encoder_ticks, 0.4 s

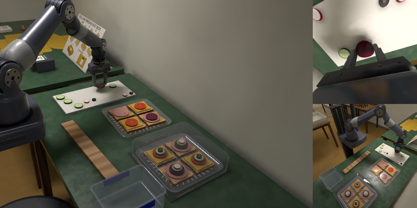R joints -31 69 56 0 55 123, 562 303 854, 0 -1 -100, -100 3 0, 52. Torso joints 586. Base. Camera -27 -1044 1599, 51 69 -51, 83 -56 6
1694,2837,2688,2046,2671,3445,52,586,0,0,2048

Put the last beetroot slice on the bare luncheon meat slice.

1737,2804,2761,2046,2630,3403,51,586,0,0,2048
